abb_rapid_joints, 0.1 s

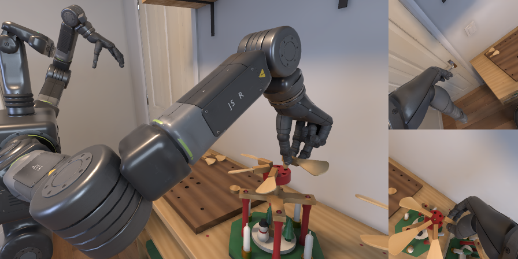R joints 122 74 -87 77 89 -84 5, 497 -519 252, -1 1 -100, 100 -2 -1, 7, tips 16 34 124, 24 56 126, 6 57 125, -10 43 56, -22 42 51. L joints 152 57 -81 95 105 -115 42, 329 303 452, 0 0 -100, -100 0 0, 96, tips 15 12 123, 21 -106 124, 4 -106 125, -13 -107 122, -28 -104 102. Torso joints 248. Base. Camera 113 -785 437, 49 83 -27, 86 -52 -4
T_ROB_R: MoveAbsJ [122.1,73.7,-87.4,77.2,88.7,-83.7,4.8], vmax, fine, tool0;
T_ROB_R: g_MoveTo 7.5;
T_ROB_R: Set_thumb [16.0,34.0,124.3];
T_ROB_R: Set_index [24.5,56.1,126.2];
T_ROB_R: Set_middle [5.8,56.8,124.9];
T_ROB_R: Set_ring [-9.8,43.0,56.1];
T_ROB_R: Set_little [-21.9,42.1,50.6];
T_ROB_L: MoveAbsJ [152.5,57.0,-80.8,94.8,104.9,-115.2,42.2], vmax, fine, tool0;
T_ROB_L: g_MoveTo 96.0;
T_ROB_L: Set_thumb [15.0,12.0,123.1];
T_ROB_L: Set_index [21.1,-105.7,124.2];
T_ROB_L: Set_middle [4.0,-106.2,125.3];
T_ROB_L: Set_ring [-12.5,-106.9,121.5];
T_ROB_L: Set_little [-28.1,-104.4,102.2];
Set_torso [248.2];
Set_base [0.0,0.0,0.0];

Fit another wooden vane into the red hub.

T_ROB_R: MoveAbsJ [121.7,73.5,-87.3,76.1,89.8,-84.2,5.2], vmax, fine, tool0;
T_ROB_R: g_MoveTo 0.0;
T_ROB_R: Set_thumb [19.2,47.0,120.2];
T_ROB_R: Set_index [22.3,48.5,123.0];
T_ROB_R: Set_middle [6.1,52.7,123.1];
T_ROB_R: Set_ring [-9.9,43.2,56.1];
T_ROB_R: Set_little [-21.3,41.3,50.9];
